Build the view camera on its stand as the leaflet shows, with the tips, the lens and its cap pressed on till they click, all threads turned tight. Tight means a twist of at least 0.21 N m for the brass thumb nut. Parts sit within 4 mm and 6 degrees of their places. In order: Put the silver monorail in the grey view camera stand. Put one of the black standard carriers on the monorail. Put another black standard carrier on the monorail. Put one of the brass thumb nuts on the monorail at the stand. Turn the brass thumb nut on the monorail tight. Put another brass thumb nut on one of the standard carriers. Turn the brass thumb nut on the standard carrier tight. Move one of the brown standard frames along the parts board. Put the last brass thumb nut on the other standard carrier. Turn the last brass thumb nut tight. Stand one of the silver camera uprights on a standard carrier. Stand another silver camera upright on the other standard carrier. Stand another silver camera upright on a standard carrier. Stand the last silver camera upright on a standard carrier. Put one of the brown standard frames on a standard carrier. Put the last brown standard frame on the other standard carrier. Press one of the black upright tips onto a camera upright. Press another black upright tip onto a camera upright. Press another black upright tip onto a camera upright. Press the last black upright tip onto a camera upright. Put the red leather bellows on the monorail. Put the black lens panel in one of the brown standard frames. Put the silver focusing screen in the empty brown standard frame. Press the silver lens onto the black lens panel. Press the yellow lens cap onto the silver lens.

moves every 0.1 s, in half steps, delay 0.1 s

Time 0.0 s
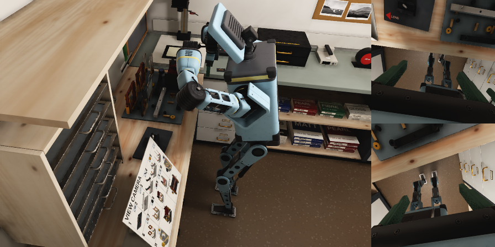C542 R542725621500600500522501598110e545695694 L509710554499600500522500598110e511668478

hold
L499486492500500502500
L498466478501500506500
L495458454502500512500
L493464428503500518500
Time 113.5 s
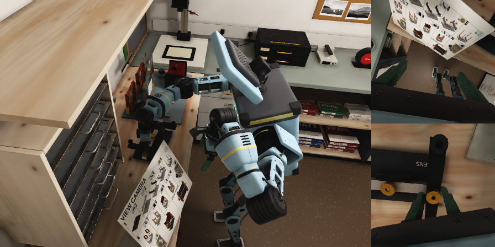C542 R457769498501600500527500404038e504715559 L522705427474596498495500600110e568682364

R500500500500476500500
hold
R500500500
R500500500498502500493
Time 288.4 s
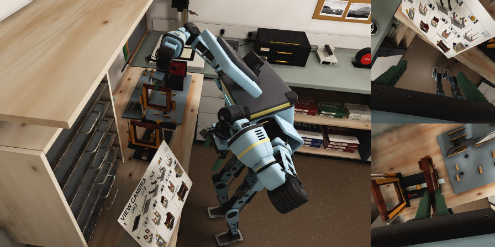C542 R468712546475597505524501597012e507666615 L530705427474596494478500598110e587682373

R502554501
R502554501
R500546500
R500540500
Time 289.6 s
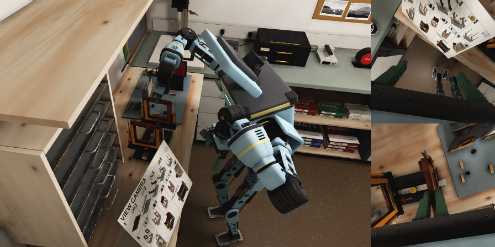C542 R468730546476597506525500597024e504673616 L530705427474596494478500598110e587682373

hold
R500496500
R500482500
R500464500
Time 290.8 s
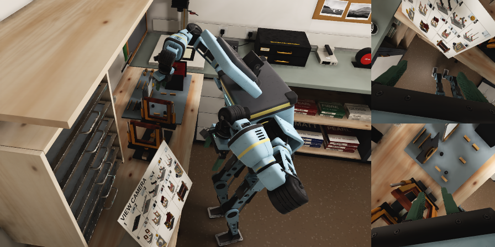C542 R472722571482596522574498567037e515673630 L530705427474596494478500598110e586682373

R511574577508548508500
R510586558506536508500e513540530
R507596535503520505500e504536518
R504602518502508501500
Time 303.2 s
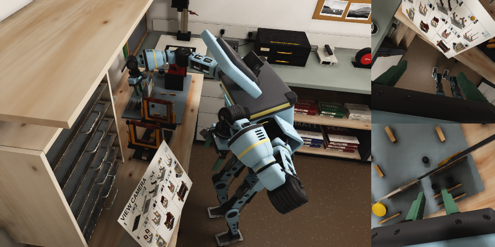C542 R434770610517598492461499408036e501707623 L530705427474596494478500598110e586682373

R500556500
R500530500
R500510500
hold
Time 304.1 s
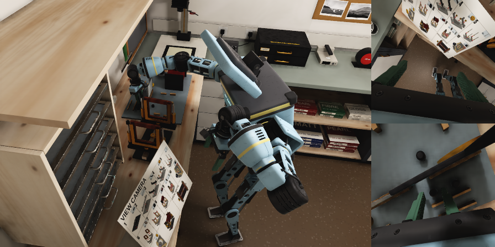C542 R434782610516598492461499408036e501713622 L530705427474596494478500598110e586682373

R500516500
hold
R500500500
hold
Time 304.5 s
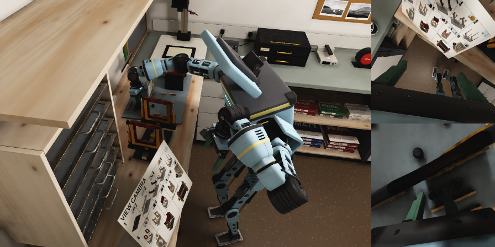C542 R434785610516598492461499408036e500715621 L530705427474596494478500598110e586682373

R500500500500500500464
hold
hold
hold
R500496500
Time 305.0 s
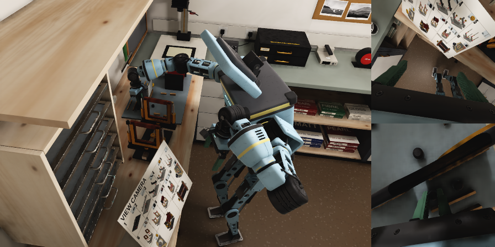C542 R434785610516598492461499408018e500715621 L530705427474596494478500598110e586682373

R500482500
R499464502
R499444502
R500432500e506464510
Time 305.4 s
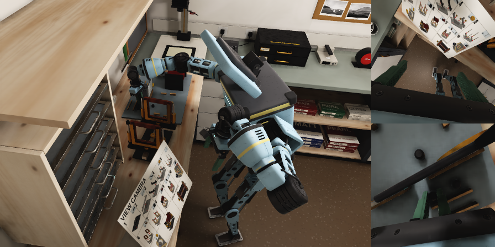C542 R434780610516598492461499408018e501712623 L530705427474596494478500598110e586682373

R501416498
R502402501
R502396501
R501394498
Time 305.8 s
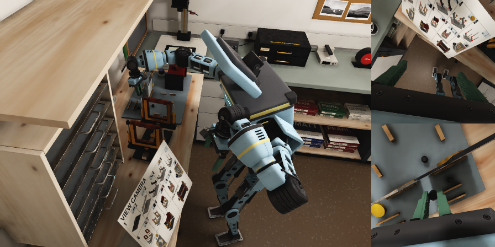C542 R434760610516598492461499408018e502703624 L530705427474596494478500598110e586682373

R500396494
R502398486e497452487
R508404469500496500500
R513412452500494500500
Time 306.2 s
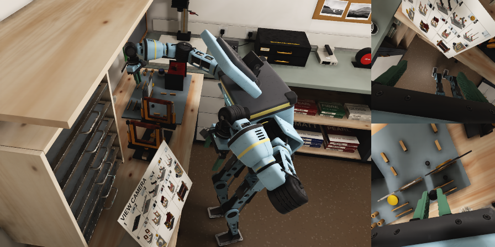C542 R435738608516598492462499408018e502693622 L530705427474596494478500598110e586682373

R516428432502494499500
R517438420501494498500
R519450410500494500500
R520460406500494500500e493468473
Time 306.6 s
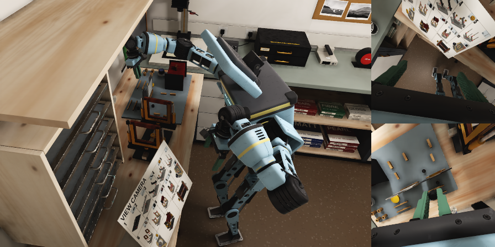C542 R438724595517598493466499406018e500689619 L530705427474596494478500598110e586682373

R521472402500492500500e492464469
R522478400498492499500e488476466
R522488398498494499500e485488463
R522492398498494499500e484488459
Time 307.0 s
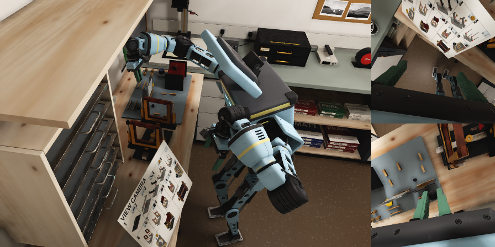C542 R443716571517598494472499404018e498682610 L530705427474596494478500598110e586682373

R522506409500492500500e483494461
R519516420500494500500
R511530451
R502538484
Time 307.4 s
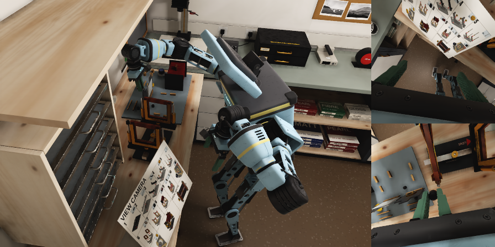C542 R447718552517598495476500403018e494682604 L530705427474596494478500598110e586682373

R500530500
R499510502
hold
hold
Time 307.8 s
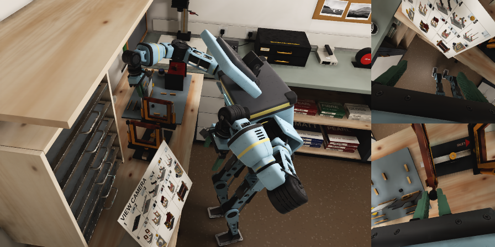C542 R447723551517598495476499403018e494684604 L530705427474596494478500598110e586682373

R500512500
R498524499
R498526501
R499520502
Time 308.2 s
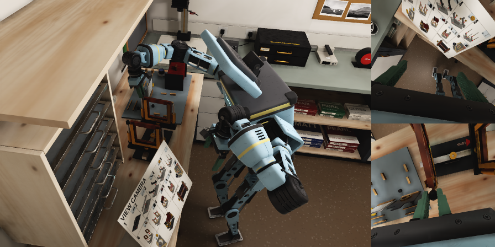C542 R447725551517598495476499403018e494686605 L530705427474596494478500598110e586682373

R500512500
hold
R500502500
hold
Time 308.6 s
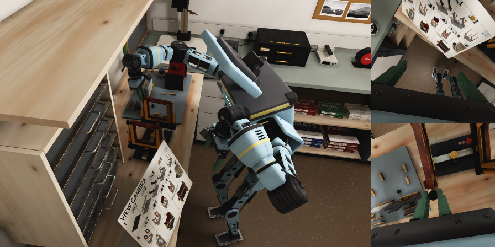C542 R447728551517598495476499403018e494687605 L530705427474596494478500598110e586682373

R500504500
R500514500
R500524500
R500530500e499506502
R499534502
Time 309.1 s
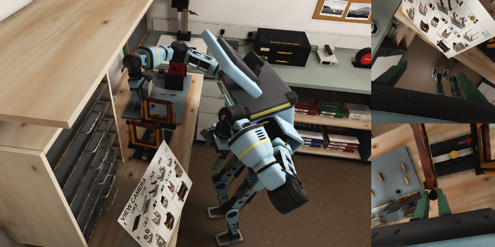C542 R447730551516598495476499403018e494688605 L531705427474596494478500598110e586682373

hold
hold
R499516502
R499506502
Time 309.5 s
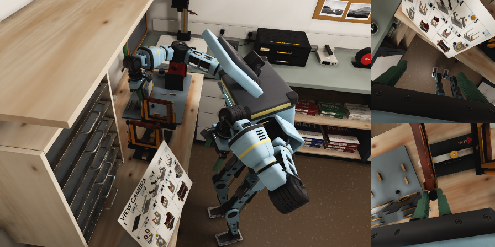C542 R447730551516598495476499403018e494687605 L531706427474596494478500598110e587682373

R499504502
hold
hold
hold
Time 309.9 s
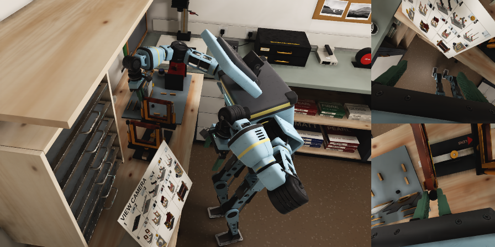C542 R447730551517598495476499403018e494687605 L530705427474596494478500598110e587682373

R500504500501500498518
hold
hold
hold
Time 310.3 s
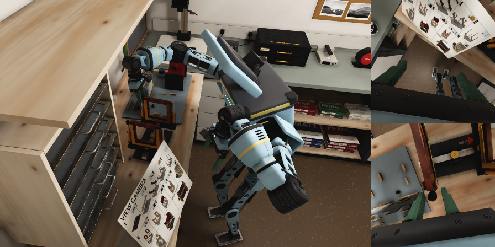C542 R447730551518598495476499403036e494688605 L530705427474596494478500598110e587682373

R500498500
R500482500
R499464502
R499448504
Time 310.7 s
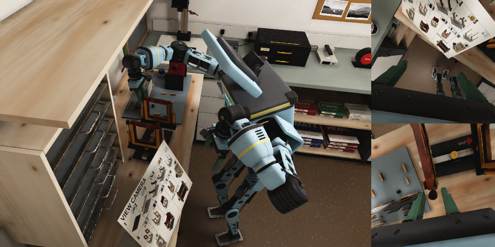C542 R447726551518598495476499403036e494686605 L530705427474596494478500598110e587682373

R495442511
R485458542500504500500e510478509
R474480576500510500500
R466500597500512500500
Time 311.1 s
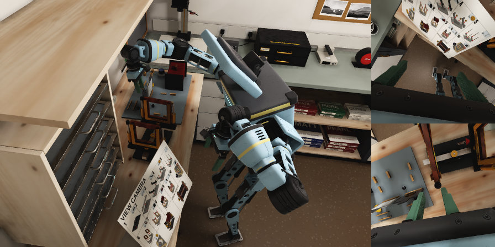C542 R444717560517598494472499404036e496682606 L530705427474596494478500598110e586682373

R466514599500510500500
R467528595500508500500
R468536589502508501500e508514523
R470548583502508501500
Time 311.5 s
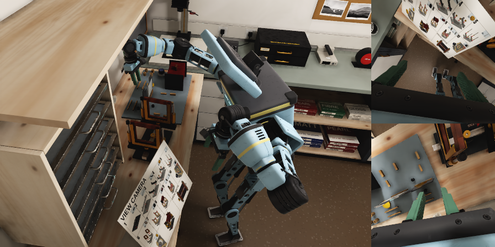C542 R438721579517598493466499406036e497685612 L530705427474596494478500598110e586682373

R474560574500506500500
R478578560500506500500
R482588545
R490596529
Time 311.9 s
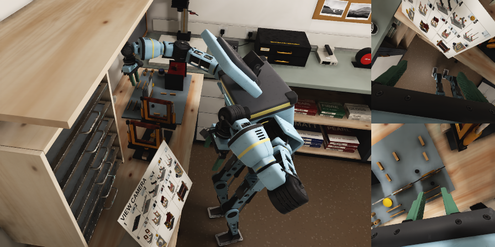C542 R432739595517598492462499408036e498693616 L530705427474596494478500598110e587682373

R497600512e503536513
R499602502
R500600500
R500594500
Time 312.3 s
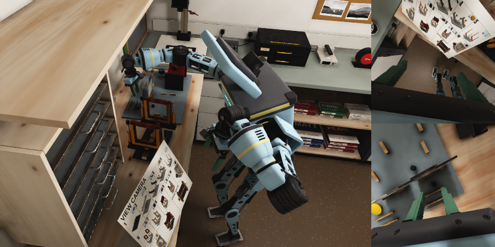C542 R432761597517598492462499408036e497702617 L530705427474596494478500598110e586682373

R500586500
R498570499
R498552499
R500528500
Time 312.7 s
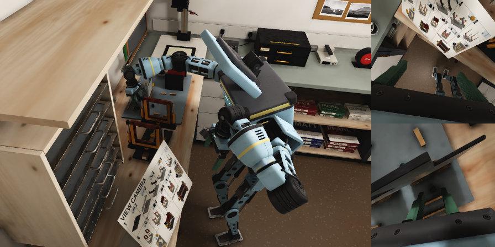C542 R431777597517598492461499408036e497710616 L530705427474596494478500598110e586682373

hold
hold
R502518501e499502496
R500536500e498510491
